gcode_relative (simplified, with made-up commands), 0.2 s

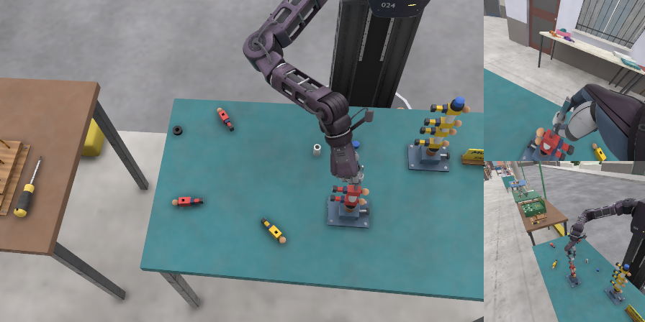R 587 -112 261, 1 39 -92, 100 -3 0, 8, tips 12 24 104, 13 53 105, 5 36 58, -8 35 51, -18 34 46. Base. Camera 1122 -274 1394, -45 -11 -89, -7 99 -8

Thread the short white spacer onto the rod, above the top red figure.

G91 G1 X-0.8 Y0.4 Z-34.4 A0.0 B0.0 C0.0 S0.0
